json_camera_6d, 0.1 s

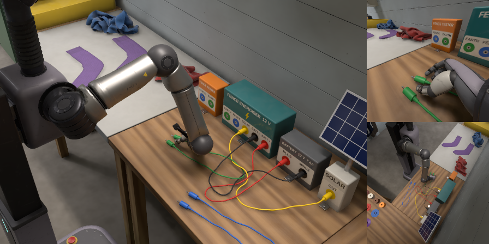R -9 55 1453, -63 27 73, 53 -53 66, 19, tips 13 17 104, 13 61 105, 5 36 62, -9 34 56. Base. Camera 974, 0 -78 -63
{"arm": {"position": [-0.009, 0.055, 1.453], "rotation": [-0.566, -0.803, -0.187, 0.532, -0.529, 0.661], "gripper": 0.019, "thumb": [0.013, 0.017, 0.104], "index": [0.013, 0.061, 0.105], "middle": [0.005, 0.036, 0.062], "ring": [-0.009, 0.034, 0.056]}, "base": [0.000, 0.000, 0.000]}

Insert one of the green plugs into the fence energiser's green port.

{"arm": {"position": [-0.012, 0.059, 1.458], "rotation": [-0.567, -0.801, -0.193, 0.525, -0.532, 0.664], "gripper": 0.019, "thumb": [0.013, 0.018, 0.104], "index": [0.013, 0.061, 0.105], "middle": [0.004, 0.036, 0.063], "ring": [-0.008, 0.034, 0.056]}, "base": [0.000, 0.000, 0.000]}
